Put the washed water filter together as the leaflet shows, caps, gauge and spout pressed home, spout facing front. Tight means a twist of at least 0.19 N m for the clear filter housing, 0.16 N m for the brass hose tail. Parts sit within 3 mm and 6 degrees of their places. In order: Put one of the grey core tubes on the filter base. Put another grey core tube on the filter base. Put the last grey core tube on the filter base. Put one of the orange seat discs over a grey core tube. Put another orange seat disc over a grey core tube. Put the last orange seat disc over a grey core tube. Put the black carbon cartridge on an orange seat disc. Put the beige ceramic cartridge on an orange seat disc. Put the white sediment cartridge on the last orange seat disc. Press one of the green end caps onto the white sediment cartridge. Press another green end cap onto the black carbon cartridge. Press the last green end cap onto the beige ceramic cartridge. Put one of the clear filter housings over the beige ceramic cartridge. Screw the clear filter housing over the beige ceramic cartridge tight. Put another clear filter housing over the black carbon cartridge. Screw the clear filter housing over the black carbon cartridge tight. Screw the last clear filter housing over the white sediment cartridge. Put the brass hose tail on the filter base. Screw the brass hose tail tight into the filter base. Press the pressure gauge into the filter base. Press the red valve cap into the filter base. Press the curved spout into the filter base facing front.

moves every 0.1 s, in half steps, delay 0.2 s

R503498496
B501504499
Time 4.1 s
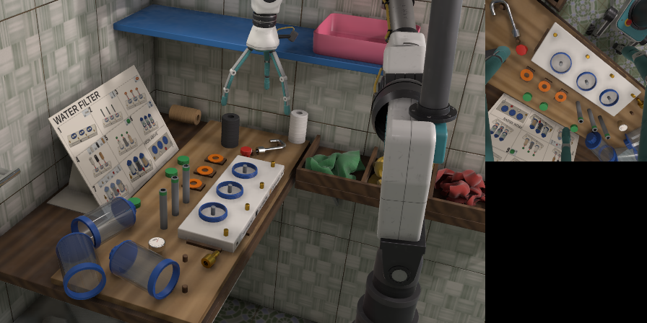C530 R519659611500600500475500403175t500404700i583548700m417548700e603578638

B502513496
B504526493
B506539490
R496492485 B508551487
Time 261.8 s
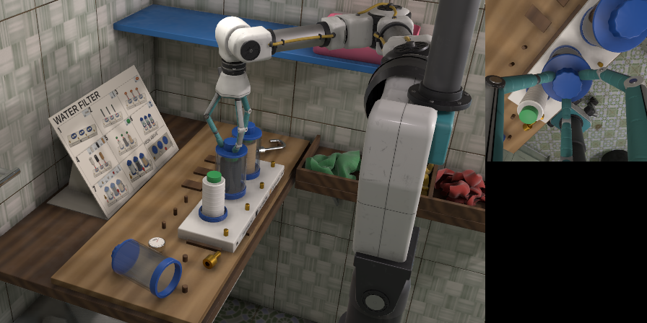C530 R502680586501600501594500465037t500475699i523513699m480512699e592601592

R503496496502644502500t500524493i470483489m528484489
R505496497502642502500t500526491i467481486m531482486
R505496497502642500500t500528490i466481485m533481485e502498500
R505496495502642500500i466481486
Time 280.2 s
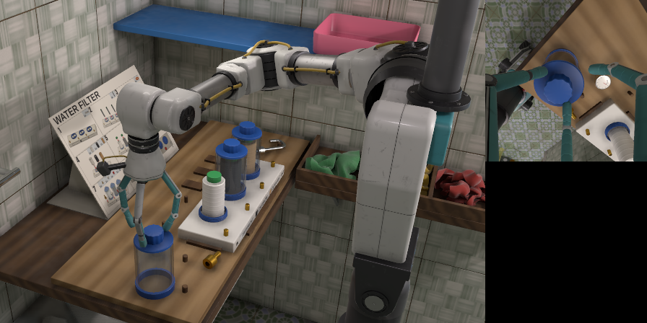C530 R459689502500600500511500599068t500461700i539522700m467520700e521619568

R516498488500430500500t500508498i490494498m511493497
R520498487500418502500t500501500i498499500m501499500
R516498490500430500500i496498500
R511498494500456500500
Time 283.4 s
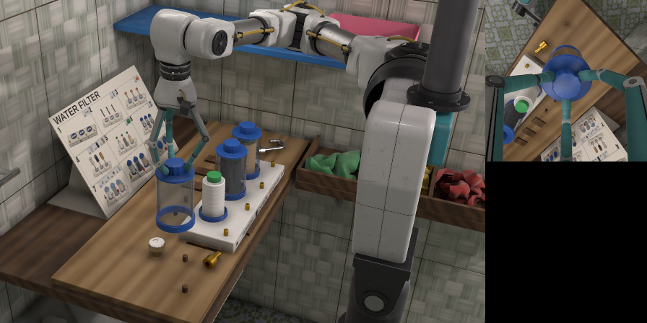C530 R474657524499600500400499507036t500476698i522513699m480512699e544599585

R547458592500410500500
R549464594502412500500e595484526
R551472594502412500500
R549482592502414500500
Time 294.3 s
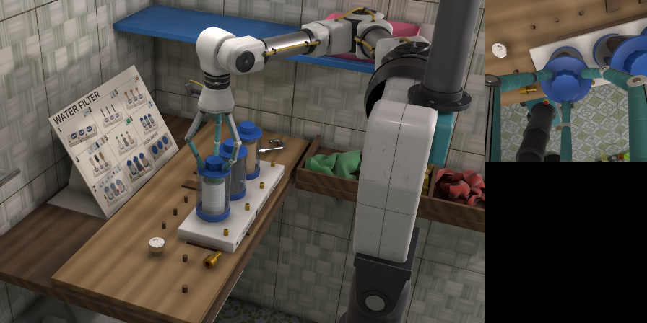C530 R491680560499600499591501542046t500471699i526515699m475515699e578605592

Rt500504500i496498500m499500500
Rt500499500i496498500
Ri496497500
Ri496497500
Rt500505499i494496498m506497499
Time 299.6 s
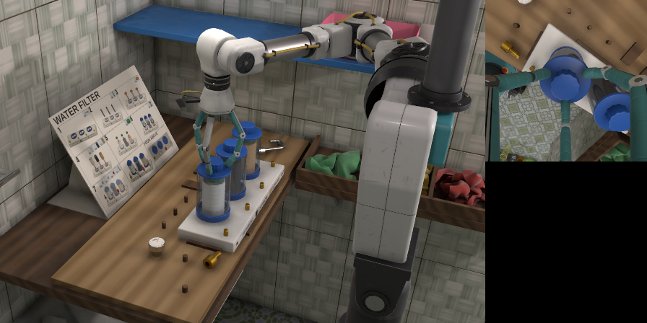C530 R491680560499600499508501600053t500467699i530517699m472515699e578607592

R500498498502358502500i499499500
R500498498502358500500
R500498498502358500500
R502498498502358500500
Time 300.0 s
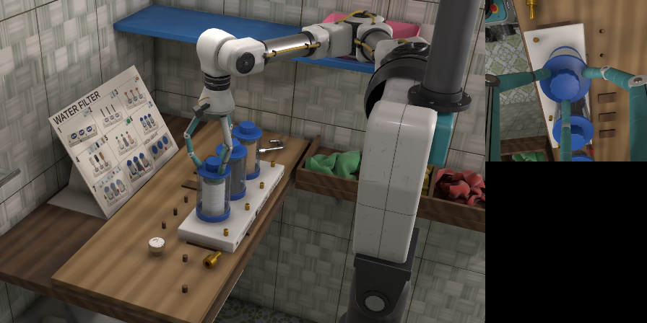C530 R491680560499600499432500573053t500467699i529517699m472517699e578606592

R503498496500358502500
R503498496500358502500e506490501
R501498496502358502500
R500498498502358500500m499500501
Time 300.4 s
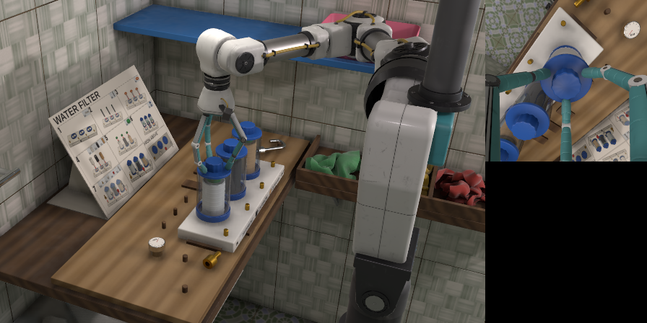C530 R491680560499600498400499499053t500467699i529516699m472516699e578606592

R500498498502358500500
R500498498502358500500
R501498496502358502500m501501500
R501498494502358502500
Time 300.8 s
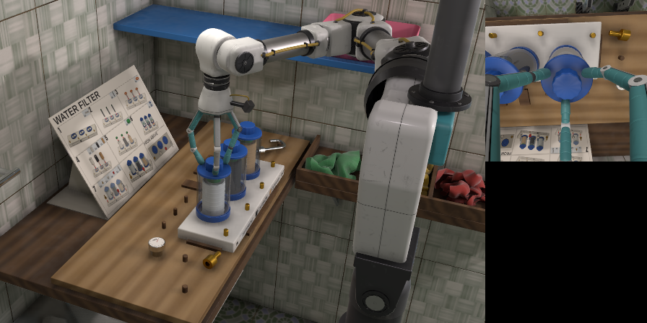C530 R491680560500600499434499425053t500467699i529516699m471515700e578606592

R501498496502358502500m501502500
R500498498502358502500e504492501
R500498498502358500500
R502498498502358500500
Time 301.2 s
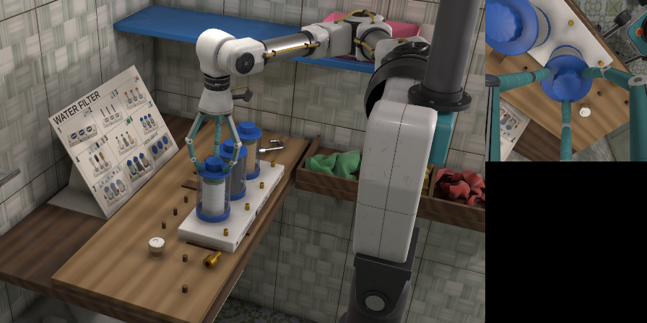C530 R491680560499600499511499401053t500467699i528517699m472517700e578606592

R503498496502358500500m499499500
R503498496502358502500
R501498496502358502500
R500498498502358502500e508492501
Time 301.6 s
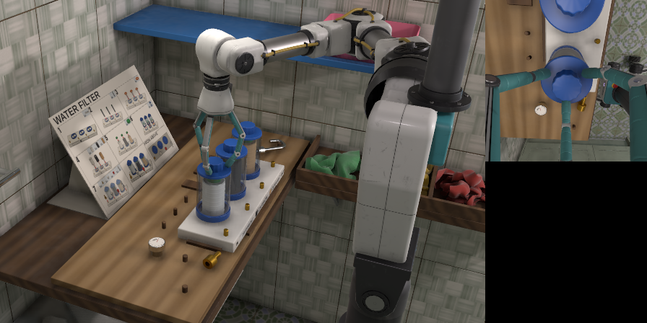C530 R491680560499600499581500441053t500467699i528517699m471516700e578605592

R500498498502358502500m500501500
R500498498500366502500i500499501
R503498496500404500500
R502498498500448500500
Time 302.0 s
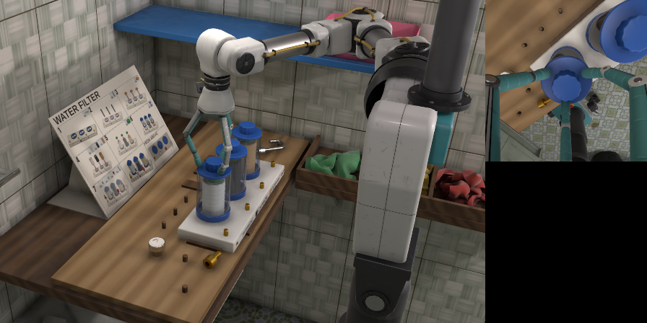C530 R491680560499600499598501520053t500467699i528517699m471516700e578604592

hold
hold
Ri502499500
hold
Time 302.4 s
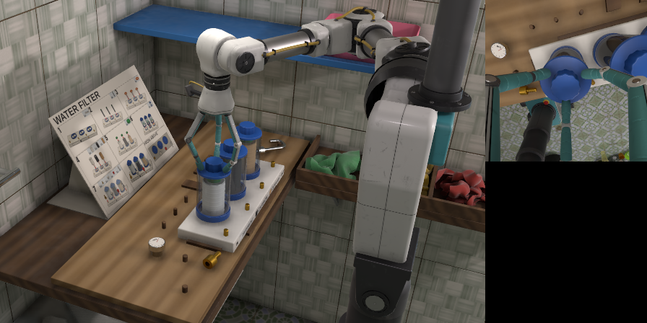C530 R491680560499600499591501541052t500467699i527517700m472516700e578604592

Rt500505500i496496500m504497500
Ri496497500
Rt500505500i496497500m505497500
Rt500505500i495497500m505498500
Rt500505500m501500500
Rt500499500i495497500
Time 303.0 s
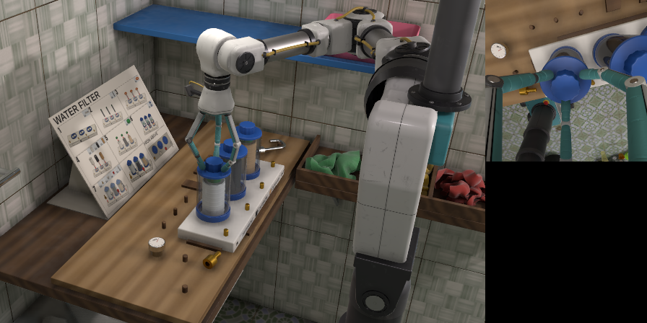C530 R491680560499600499591501541043t500472699i525514700m475514700e578604592

Rt500499500i495497500
Rt500506498i494496498m506496498
Rt500517495i481489493m520489493
Rt500527492i469482487m532482488
R501498496500526500500t500529490i466480484m535480485
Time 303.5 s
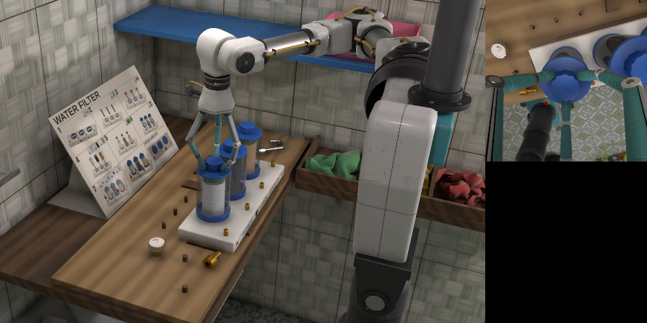C530 R491680560499600499591501541038t500474699i521512699m477514699e578604592

R503498496500570500500
R503498496500610500500i466480485m534478486
R503498496498632498500t500527491i466481485
R501498496498640498500i466482485m533477486e504498501
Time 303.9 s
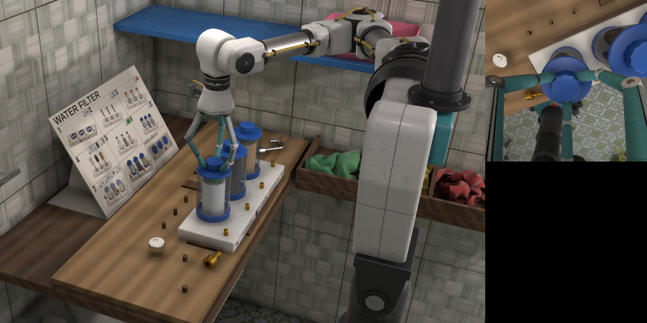C530 R491680560499600499599501511036t500476698i521511699m478515699e578605592

R501498496498642498500
R501498496500642500500
R501498496500642500500
R499498496500642500500
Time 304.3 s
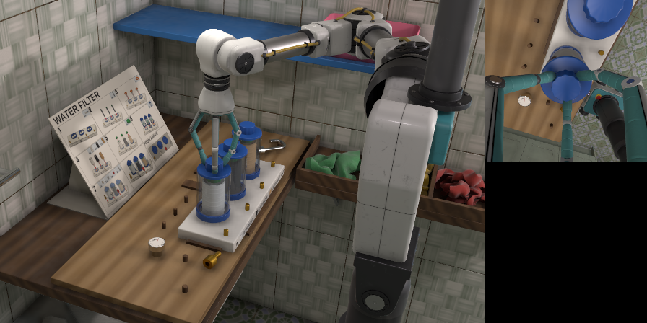C530 R491681560500600499576500434036t500476698i521512699m478515699e578605592

R498498498498642498500
R498498498498644498500i465483485e502500500
R498498498498644500500
R498498498500644500500
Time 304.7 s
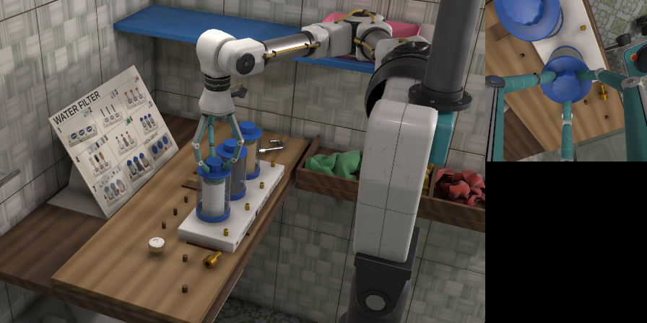C530 R492681560500600499502499400036t500476698i521512699m479515699e578606592

R498498498500642500500m532476486
R498498500498642498500e504498501
R498498500498642500500
R498498500498642500500i464483484
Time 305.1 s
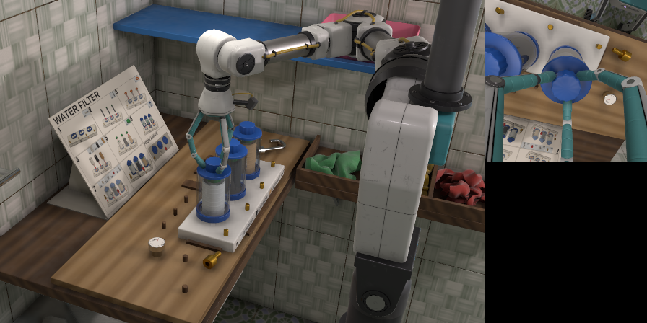C530 R492681560500600499427499431036t500476698i521512699m478514699e578606592

R498498500500642500500
R498498502500644498500
R498498502500644498500
R500498502498644500500e510494501
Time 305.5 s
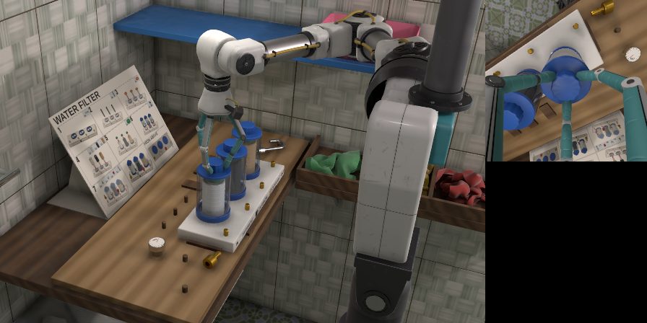C530 R491681559499600499400500508036t500476698i520512699m478514699e578607592

R500498502498642500500
R502498502498642500500
R502498502500642498500
R502498500500644498500
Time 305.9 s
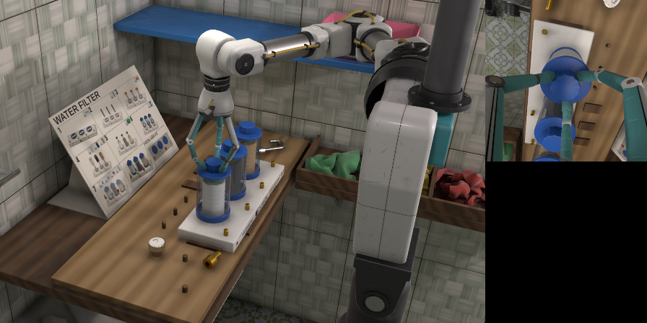C530 R491681559499600498439501579036t500476698i520512699m478514699e578606592

R502498500500644498500
R502498500498644500500
R504498501498642500500e508500499
R504498499500618500500
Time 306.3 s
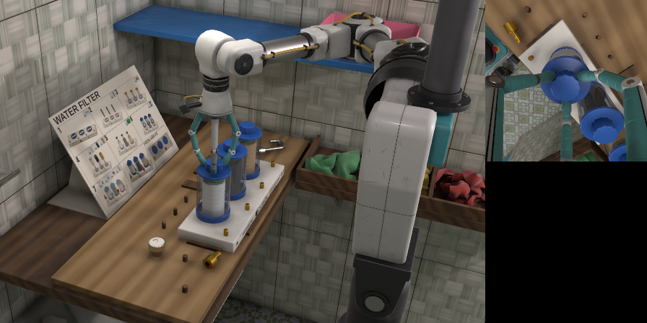C530 R491681560499600499518501598036t500476698i520512699m478514699e578608592

R502498498500574500500
hold
hold
hold
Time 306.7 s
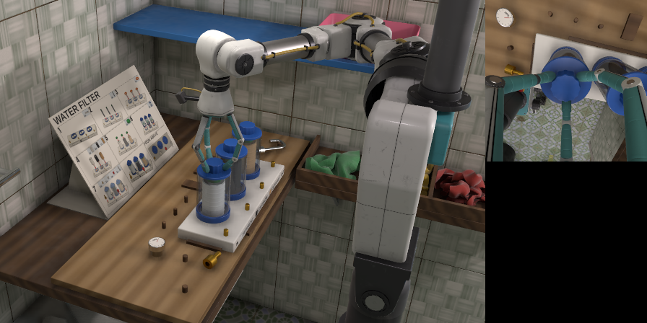C530 R491681560499600499565502576036t500476698i520512699m478514699e578608592

hold
Rt500514496i481491494m517488494
Rt500501500i500500501m500500501
Rt500499500i501500500m499500500
Rt500499500i501501500m499501500
Rt500499499i501501499m499501499
R503498496500490500500t500498500i502502500m498501500
R503498496500450500500t500495500i507504500m495502500
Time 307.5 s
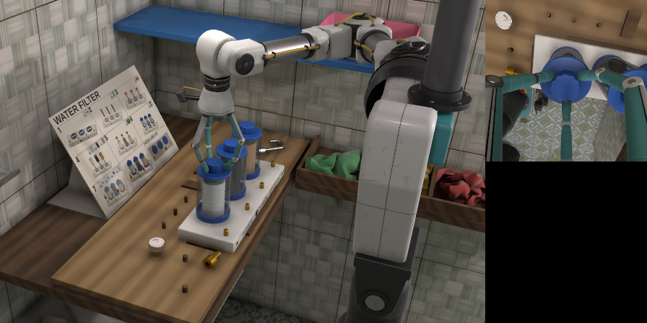C530 R491681560499600499565502576041t500473699i522513699m476515699e578608592

R503496496502406500500t500494501i508504501
R500498498502374502500t500497501i508504501e502494500
R500498498502360502500
R500498498502356502500m500500501
